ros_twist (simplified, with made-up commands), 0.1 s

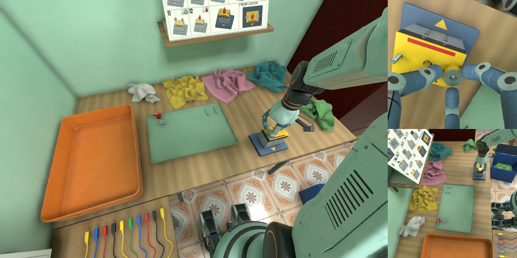R 330 -169 121, 0 0 -100, 9 100 0, 27, tips 0 -22 147, 19 11 146, -18 10 146. Base. Camera 47 197 633, 55 -10 -83, -18 -98 0

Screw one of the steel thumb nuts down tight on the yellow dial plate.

twist: {linear: {x: 0.000, y: 0.000, z: 0.000}, angular: {x: -0.06, y: -0.03, z: 2.21}}
gripper: {position: 0.027}
thumb: {thumb_x: 0.000, thumb_y: 0.000, thumb_z: 0.000}
index: {index_x: 0.000, index_y: 0.000, index_z: 0.000}
middle: {middle_x: 0.000, middle_y: 0.000, middle_z: 0.000}
cmd_vel: {linear: {x: 0.000, y: 0.000}, angular: {z: 0.00}}
